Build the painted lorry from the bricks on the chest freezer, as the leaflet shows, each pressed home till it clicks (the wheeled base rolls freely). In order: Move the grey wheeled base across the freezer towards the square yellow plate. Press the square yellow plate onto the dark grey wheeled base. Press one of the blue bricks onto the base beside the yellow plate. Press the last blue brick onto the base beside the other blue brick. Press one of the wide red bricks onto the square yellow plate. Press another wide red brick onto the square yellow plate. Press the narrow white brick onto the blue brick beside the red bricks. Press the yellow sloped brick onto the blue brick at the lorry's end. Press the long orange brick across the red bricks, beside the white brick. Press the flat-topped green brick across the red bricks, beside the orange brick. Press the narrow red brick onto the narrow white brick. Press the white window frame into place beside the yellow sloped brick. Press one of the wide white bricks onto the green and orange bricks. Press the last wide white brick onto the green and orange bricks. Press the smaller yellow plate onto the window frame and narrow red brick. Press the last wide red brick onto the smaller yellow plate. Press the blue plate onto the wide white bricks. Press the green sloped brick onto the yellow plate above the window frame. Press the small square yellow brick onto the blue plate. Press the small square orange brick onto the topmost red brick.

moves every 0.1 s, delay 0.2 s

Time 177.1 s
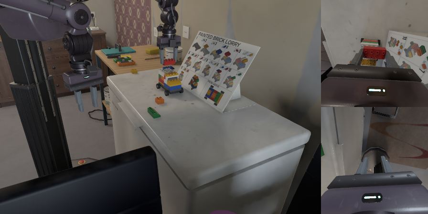C528 R439592423500600500425500434038e389496375 L511587535500600501590500543062e472495588

L503507487
L502506495500500500500
L501506498
L501505498
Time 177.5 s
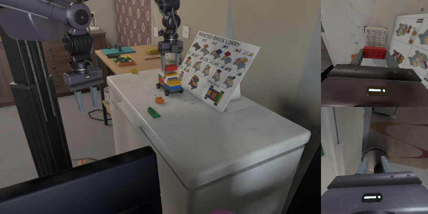C528 R439592423500600500425500434038e389496375 L512590524500600500591500542062e476494578

L502504498
hold
L501502499
hold
